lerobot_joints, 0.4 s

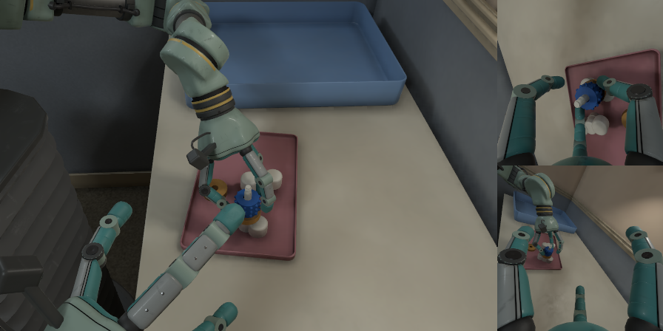R joints 29 33 -7 124 -108 70 -133, 476 -94 270, 37 93 -7, 93 -37 1, 142, tips 0 -82 147, 71 41 147, -71 41 147. L joints 62 46 -67 123 -148 88 -114, 504 129 83, 42 -35 -84, -88 -39 -28, 58, tips 0 37 147, 31 -18 146, -33 -19 147. Torso joints 281. Camera 553 -290 594, -9 69 -72, 99 16 3
{"right_j1.pos": 28.8, "right_j2.pos": 32.6, "right_j3.pos": -7.4, "right_j4.pos": 124.2, "right_j5.pos": -108.2, "right_j6.pos": 70.3, "right_j7.pos": -133.0, "right_grip.pos": 100, "right_thumb_x.pos": 0.0, "right_thumb_y.pos": -81.8, "right_thumb_z.pos": 146.7, "right_index_x.pos": 70.7, "right_index_y.pos": 40.8, "right_index_z.pos": 146.7, "right_middle_x.pos": -70.7, "right_middle_y.pos": 40.8, "right_middle_z.pos": 146.7, "left_j1.pos": 62.4, "left_j2.pos": 46.3, "left_j3.pos": -66.5, "left_j4.pos": 123.2, "left_j5.pos": -147.7, "left_j6.pos": 88.0, "left_j7.pos": -113.8, "left_grip.pos": 41, "left_thumb_x.pos": 0.0, "left_thumb_y.pos": 37.4, "left_thumb_z.pos": 146.7, "left_index_x.pos": 30.5, "left_index_y.pos": -17.9, "left_index_z.pos": 146.3, "left_middle_x.pos": -32.8, "left_middle_y.pos": -19.3, "left_middle_z.pos": 146.8, "t1.pos": 281.2}

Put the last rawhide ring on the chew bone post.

{"right_j1.pos": 28.8, "right_j2.pos": 32.6, "right_j3.pos": -7.3, "right_j4.pos": 124.2, "right_j5.pos": -108.2, "right_j6.pos": 70.3, "right_j7.pos": -133.0, "right_grip.pos": 100, "right_thumb_x.pos": 0.0, "right_thumb_y.pos": -81.8, "right_thumb_z.pos": 146.7, "right_index_x.pos": 70.7, "right_index_y.pos": 40.8, "right_index_z.pos": 146.8, "right_middle_x.pos": -70.7, "right_middle_y.pos": 40.8, "right_middle_z.pos": 146.8, "left_j1.pos": 63.9, "left_j2.pos": 46.4, "left_j3.pos": -66.2, "left_j4.pos": 123.8, "left_j5.pos": -146.7, "left_j6.pos": 89.3, "left_j7.pos": -113.9, "left_grip.pos": 43, "left_thumb_x.pos": 0.0, "left_thumb_y.pos": 38.8, "left_thumb_z.pos": 146.7, "left_index_x.pos": 33.9, "left_index_y.pos": -19.3, "left_index_z.pos": 146.6, "left_middle_x.pos": -33.4, "left_middle_y.pos": -19.5, "left_middle_z.pos": 146.7, "t1.pos": 281.2}
